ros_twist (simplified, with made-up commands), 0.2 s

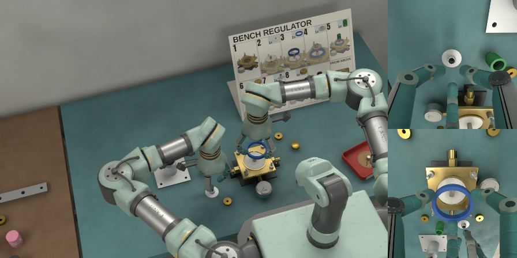R 480 -7 119, 0 -1 -100, -87 50 0, 60, tips 0 -38 147, 33 19 146, -33 20 146. L 440 147 66, 0 0 -100, 87 50 0, 25, tips 0 21 147, 18 -10 147, -18 -10 146. Base. Camera -473 340 1523, 61 -10 -79, -25 -96 -7

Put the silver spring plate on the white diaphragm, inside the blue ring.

right_twist: {linear: {x: -0.002, y: 0.007, z: -0.024}, angular: {x: 0.00, y: 0.00, z: 0.00}}
right_gripper: {position: 0.046}
right_thumb: {thumb_x: 0.000, thumb_y: 0.000, thumb_z: 0.000}
right_index: {index_x: 0.000, index_y: 0.000, index_z: 0.000}
right_middle: {middle_x: 0.000, middle_y: 0.000, middle_z: 0.000}
left_twist: {linear: {x: -0.004, y: 0.011, z: -0.025}, angular: {x: 0.00, y: 0.00, z: 0.00}}
left_gripper: {position: 0.026}
left_thumb: {thumb_x: 0.000, thumb_y: 0.000, thumb_z: 0.000}
left_index: {index_x: 0.000, index_y: 0.000, index_z: 0.000}
left_middle: {middle_x: 0.000, middle_y: 0.000, middle_z: 0.000}
cmd_vel: {linear: {x: 0.000, y: 0.000}, angular: {z: 0.00}}
